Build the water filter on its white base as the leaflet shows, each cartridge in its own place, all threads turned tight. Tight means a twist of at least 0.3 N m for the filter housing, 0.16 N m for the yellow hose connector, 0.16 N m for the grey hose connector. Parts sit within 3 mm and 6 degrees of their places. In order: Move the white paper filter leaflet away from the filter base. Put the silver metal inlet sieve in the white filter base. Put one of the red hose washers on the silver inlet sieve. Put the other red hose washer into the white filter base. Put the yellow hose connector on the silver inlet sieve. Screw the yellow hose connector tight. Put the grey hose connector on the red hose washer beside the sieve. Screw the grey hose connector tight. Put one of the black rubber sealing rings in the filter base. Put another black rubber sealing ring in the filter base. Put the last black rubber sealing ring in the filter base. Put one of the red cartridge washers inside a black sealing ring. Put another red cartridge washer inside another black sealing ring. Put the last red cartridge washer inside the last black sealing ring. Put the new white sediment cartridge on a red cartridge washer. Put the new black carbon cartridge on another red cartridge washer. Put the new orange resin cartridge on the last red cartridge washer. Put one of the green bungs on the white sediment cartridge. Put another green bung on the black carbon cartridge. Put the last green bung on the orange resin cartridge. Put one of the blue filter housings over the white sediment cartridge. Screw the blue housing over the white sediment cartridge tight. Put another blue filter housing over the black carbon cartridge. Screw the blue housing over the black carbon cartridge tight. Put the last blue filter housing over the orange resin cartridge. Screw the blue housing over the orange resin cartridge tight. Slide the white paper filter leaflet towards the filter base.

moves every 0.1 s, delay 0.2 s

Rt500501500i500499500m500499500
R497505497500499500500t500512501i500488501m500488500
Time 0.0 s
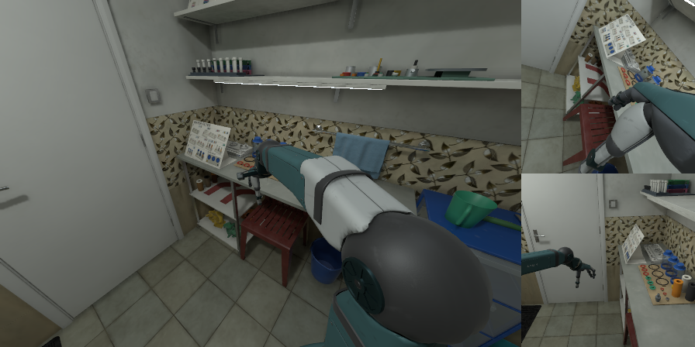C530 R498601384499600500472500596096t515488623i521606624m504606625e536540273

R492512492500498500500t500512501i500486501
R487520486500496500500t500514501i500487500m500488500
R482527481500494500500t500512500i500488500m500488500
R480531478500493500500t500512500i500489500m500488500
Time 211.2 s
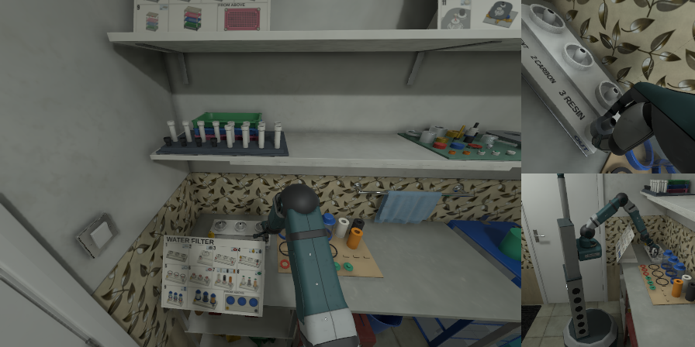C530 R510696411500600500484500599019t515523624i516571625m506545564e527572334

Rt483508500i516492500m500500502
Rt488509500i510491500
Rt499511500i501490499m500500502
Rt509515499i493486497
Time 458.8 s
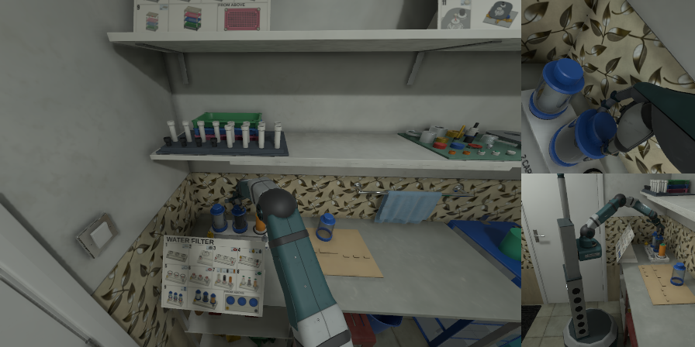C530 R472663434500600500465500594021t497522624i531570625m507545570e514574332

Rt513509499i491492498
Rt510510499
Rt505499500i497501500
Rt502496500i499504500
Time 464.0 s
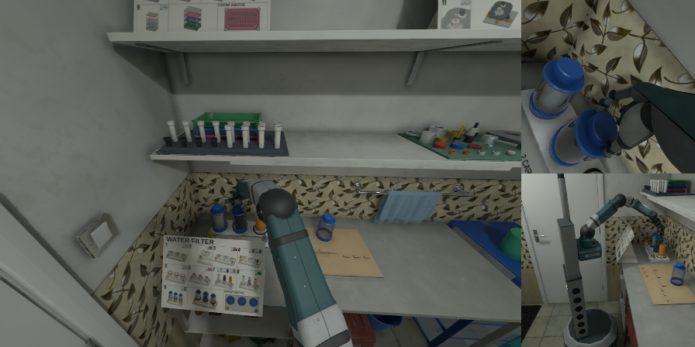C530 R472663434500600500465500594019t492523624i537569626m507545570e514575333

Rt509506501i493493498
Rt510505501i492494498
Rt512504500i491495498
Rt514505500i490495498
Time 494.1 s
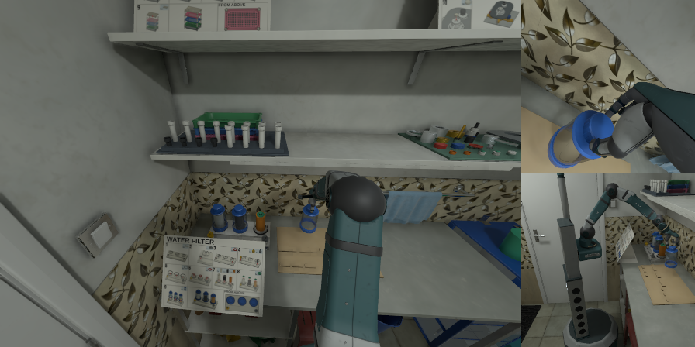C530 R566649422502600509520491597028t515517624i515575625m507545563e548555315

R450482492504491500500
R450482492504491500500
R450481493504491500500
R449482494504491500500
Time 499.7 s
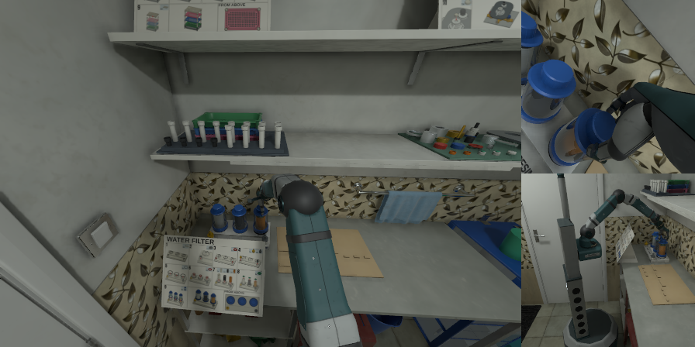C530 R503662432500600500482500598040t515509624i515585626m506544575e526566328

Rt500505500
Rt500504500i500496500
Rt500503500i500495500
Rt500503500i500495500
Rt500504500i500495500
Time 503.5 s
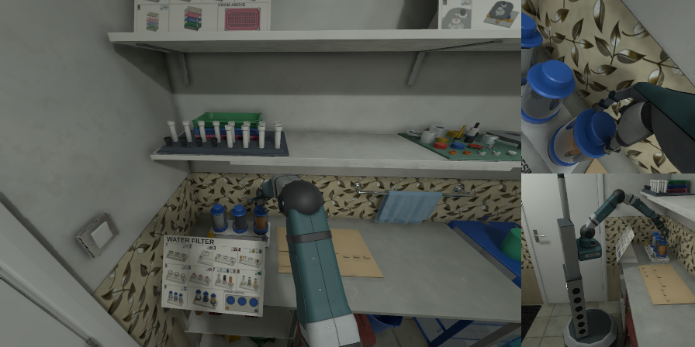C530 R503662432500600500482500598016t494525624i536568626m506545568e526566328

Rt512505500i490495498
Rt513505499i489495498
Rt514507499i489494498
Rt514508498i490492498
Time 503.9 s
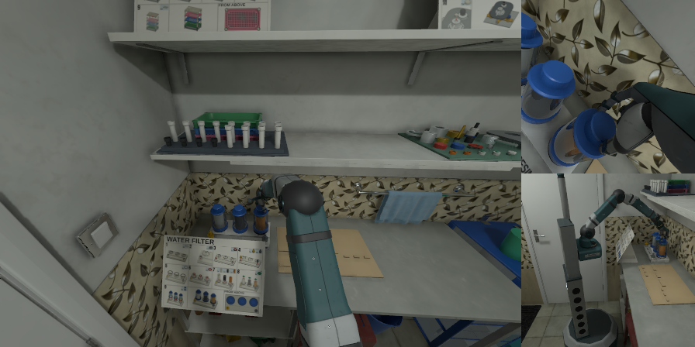C530 R503662432500600500482500598022t499521625i531571626m506545569e526566328

Rt511510498i492491498
Rt508511498i495490499
Rt502499500i497502501
Rt501496500i499504501
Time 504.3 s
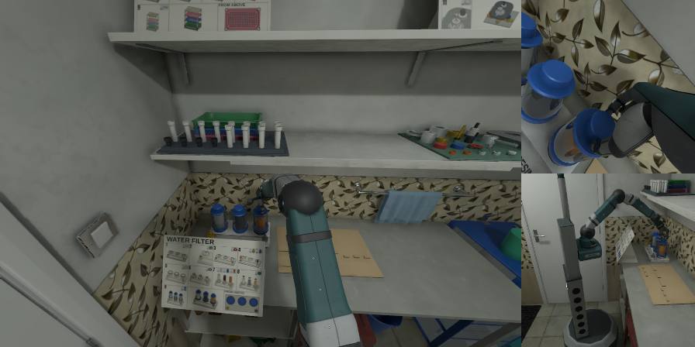C530 R503662432500600500482500598029t515516625i516575625m506545569e526566328

Rt498496500i502503500
Rt490498500i510501500
R500501500t481503500i518496500
Rt478509499i521492499
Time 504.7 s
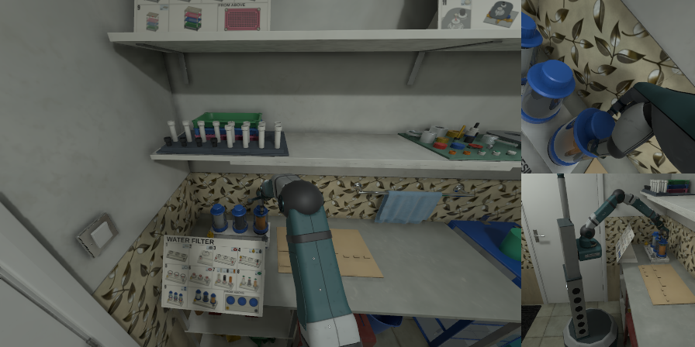C530 R503662432500600500482500598033t517514625i514579626m506545569e526566328

R500500500t485510499i514491499
Rt495510499i505491499
Rt504511501i497490499
Rt507511501i494489499
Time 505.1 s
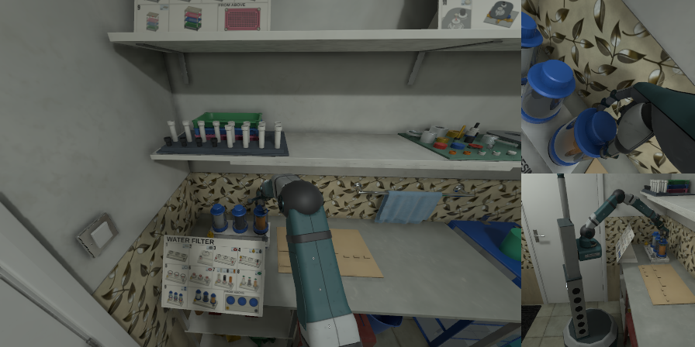C530 R503662432500600500482500598024t494520624i536572626m506545569e526566328

Rt508507501i494492499
Rt508506501i493493499
Rt510505500i492493498
Rt512504500i490494498
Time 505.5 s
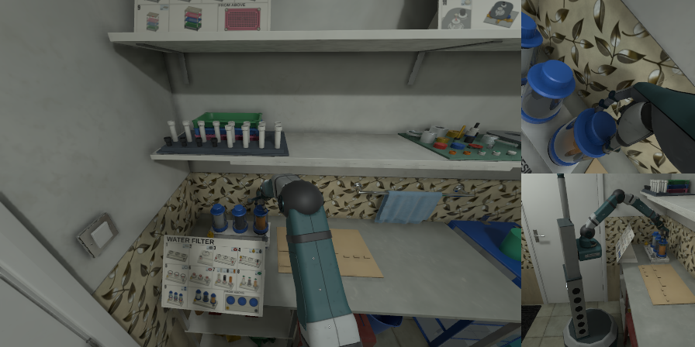C530 R503662432500600500482500598016t495525625i536568626m506545569e526566328

Rt514504499i489495498
Rt515505499i488494498
Rt516507498i489493498
Rt515509499i491491499
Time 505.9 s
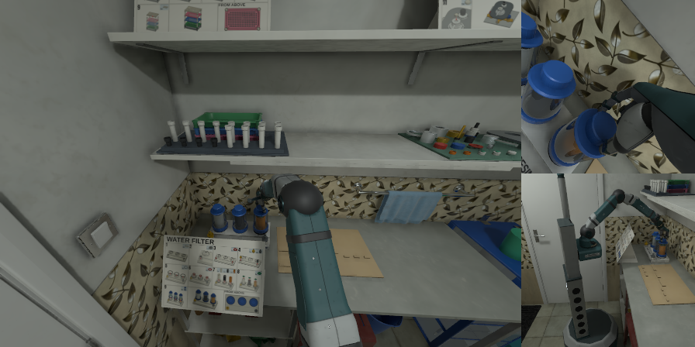C530 R503662432500600500482500598023t500520625i528573626m506545569e526566328

Rt512510499i494490499
Rt506500500i496500500
Rt504497500i498503500
Rt502496500i499503500
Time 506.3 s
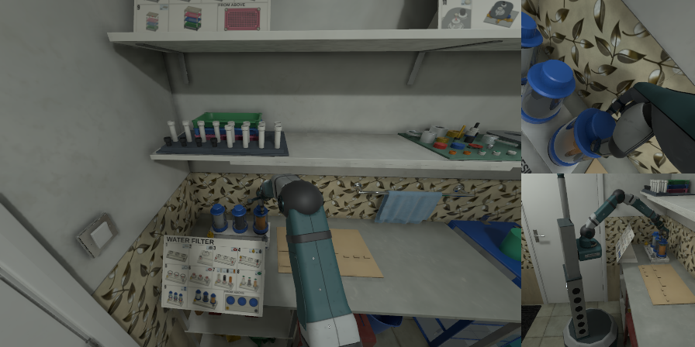C530 R503662432500600501482499598029t514517625i515576626m506545569e526566328

Rt495498500i506502500
Rt484501500i515499500
Rt478507500i521494500
Rt481510499i518491500
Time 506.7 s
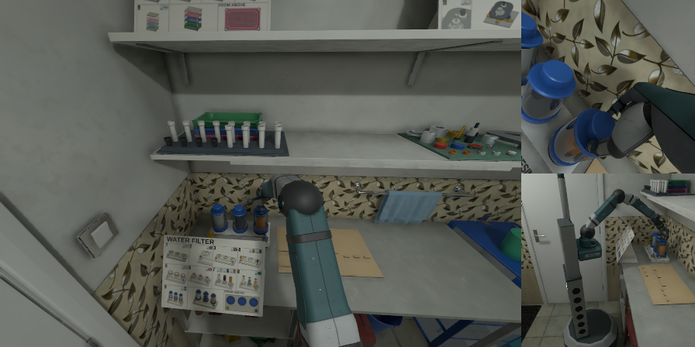C530 R503662432500600500482500598034t516513625i515579626m506545569e526566328

Rt491510499i509490499
Rt501511500i500490499
Rt506511501i494489499
Rt508508501
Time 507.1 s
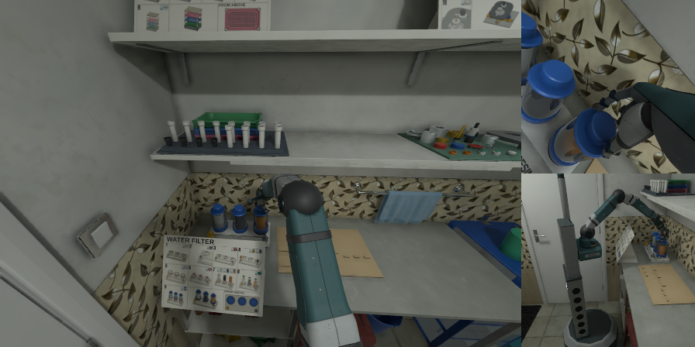C530 R503662432500600500482500598021t492521624i537571626m506545569e526566328

Rt508507501i493492499
Rt510505500i492493498
Rt512504500i491494498
Rt514504500i490494498
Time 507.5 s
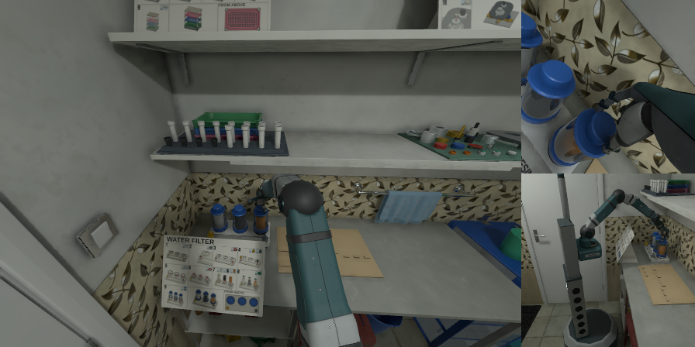C530 R503662432500600500482500598017t495525625i535569626m506545569e526566328

Rt515505499i489494498
Rt515506499i488493498
Rt515508498i490492498
Rt513509498i492490498
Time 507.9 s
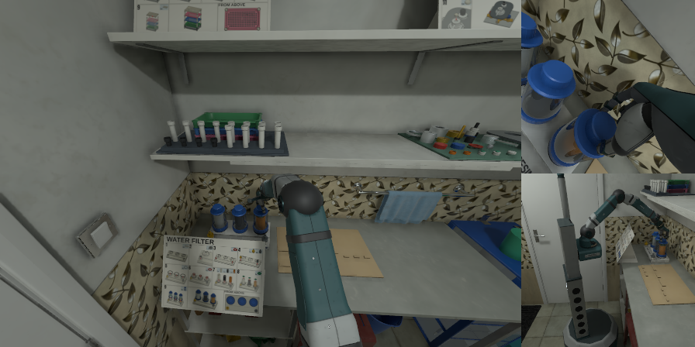C530 R503662432500600500482500598026t504519625i525575626m506545569e526566328

Rt508500500i495499500
Rt504498500i497502500
Rt502496500i499504500
R501500500t498497500i503503500
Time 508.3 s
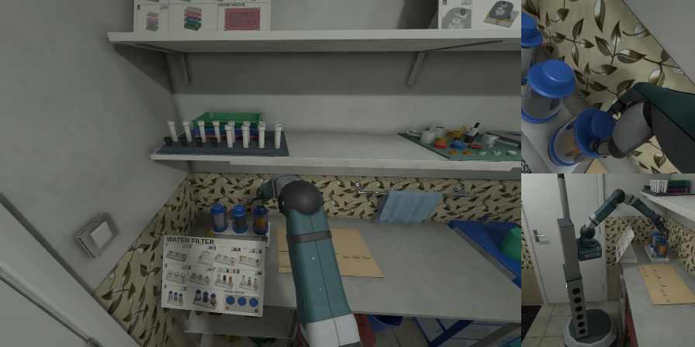C530 R503662432500600500482499598030t516516624i514577626m506545569e526566328

Rt488499500i511500500
Rt480505500i519495500
Rt479509499i521491500
Rt487510499i513491500
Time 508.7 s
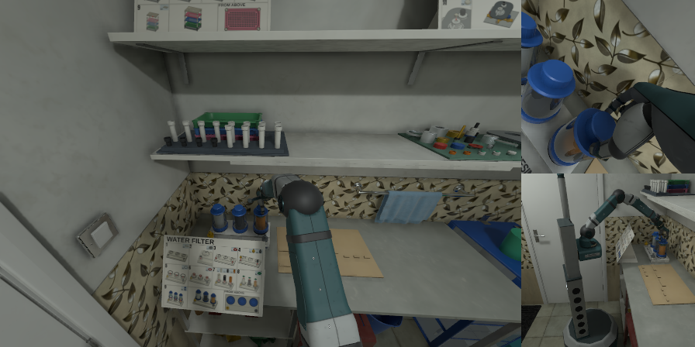C530 R503662432500600500482500598034t509513625i521579626m506545569e526566328

Rt497511500i503490499
Rt504511501i495489499
Rt507511500i493489498
Rt508507501i493492499
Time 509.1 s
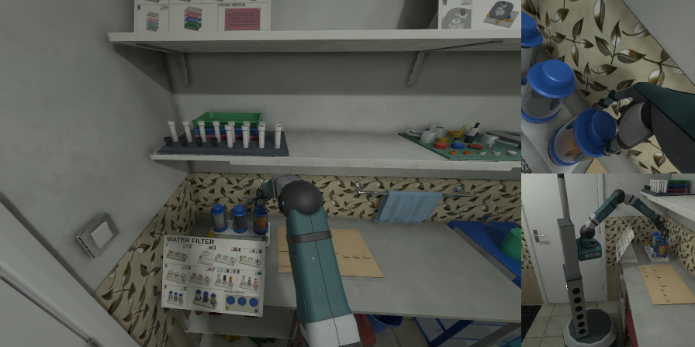C530 R503662432500600500482500598018t493524624i537569626m506545569e526566328

Rt509505500
R500500500t511504500i492494498
Rt513504500i490494498
Rt515504500i489495498
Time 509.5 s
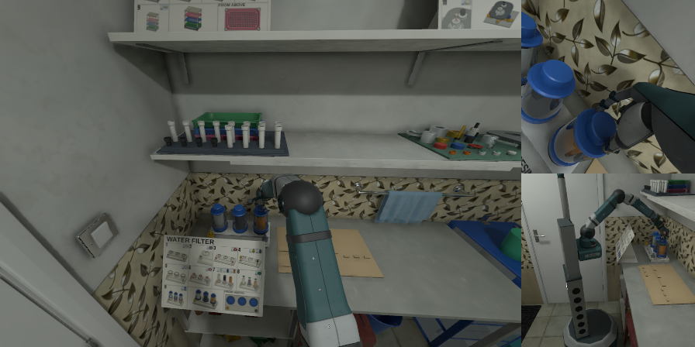C530 R503662432500600500482500598017t495525624i535569626m506545569e526566328

Rt516505499i489494498
Rt515507499i489492498
Rt514509498i491491498
Rt511510499
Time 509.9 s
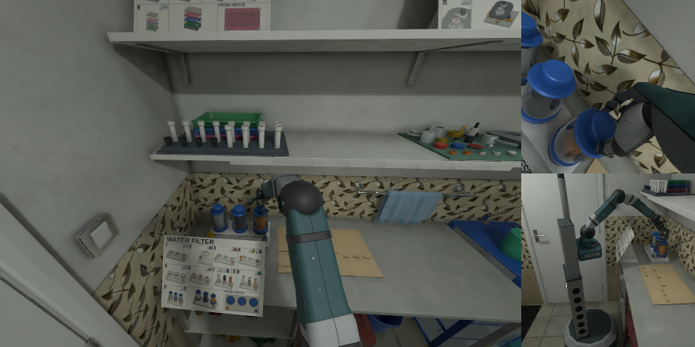C530 R503662432500600500482500598027t506518624i522575626m506545569e526566328

Rt506499500i497501500
Rt504496500i499504500
Rt501496500
Rt492498500i507502500
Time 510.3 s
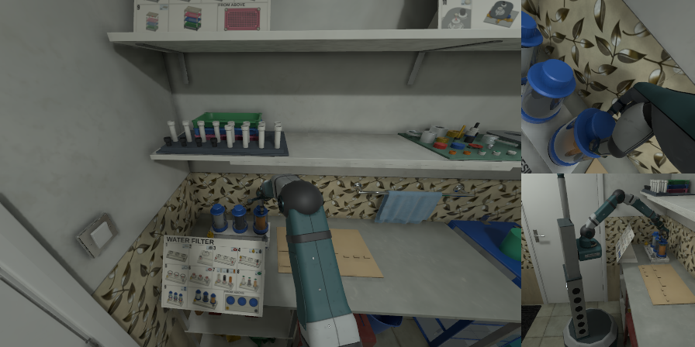C530 R503662432500600500482500598030t516516625i514577626m506545569e526566328

Rt482502500i516497500
Rt478508499i521492500
Rt483510499i516491500
Rt493510500i507491500
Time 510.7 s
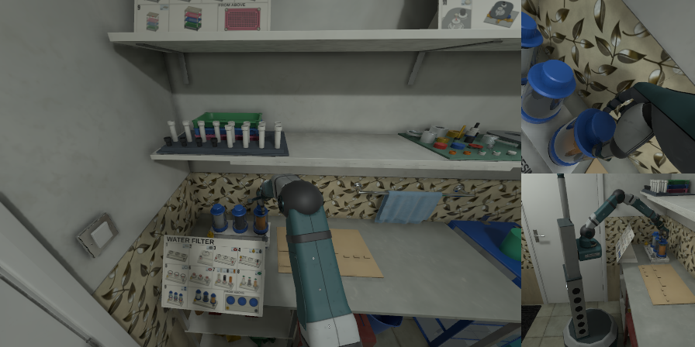C530 R503662432500600500482500598032t504514625i526578626m506545569e526566328

Rt502511500i498490499
Rt507511501i494489499
Rt508507501
Rt509506501i494493499
